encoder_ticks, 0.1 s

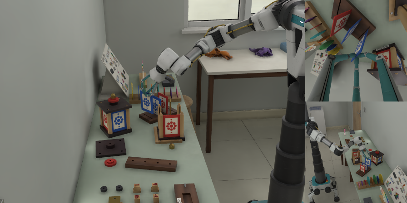R joints 58 42 -79 95 29 -92 13, 674 -344 164, 37 -48 -80, 74 67 -5, 1, tips 0 -7 199, 6 4 199, -4 4 199. Torso joints 501. Base. Camera 708 1389 872, -4 -92 -40, -100 5 -3
2703,2524,1145,3131,2379,1005,2193,1,0,-7,199,6,4,199,-4,4,199,501,0,0,2048

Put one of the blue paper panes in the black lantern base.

2713,2596,1146,3234,2383,1063,2092,0,0,3,196,0,-2,196,4,-4,195,501,0,0,2048
